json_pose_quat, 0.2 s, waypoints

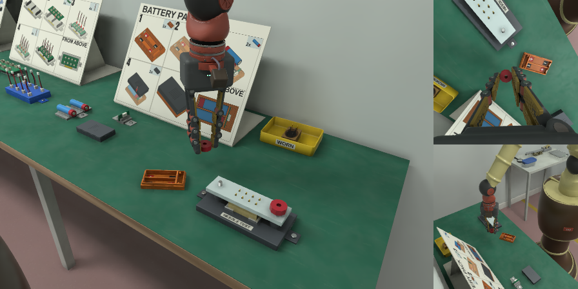R 328 -478 88, 0 0 -100, -4 100 0, 28. Base. Camera -232 -329 452, 80 -25 -55, -27 -96 4
{"arm": {"position": [0.328, -0.478, 0.088], "rotation": [0.001, -0.021, 1.000, 0.000], "gripper": 0.028}, "base": [0.000, 0.000, 0.000]}

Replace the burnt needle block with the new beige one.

{"arm": {"position": [0.311, -0.479, 0.107], "rotation": [0.000, -0.257, 0.966, 0.001], "gripper": 0.023}}
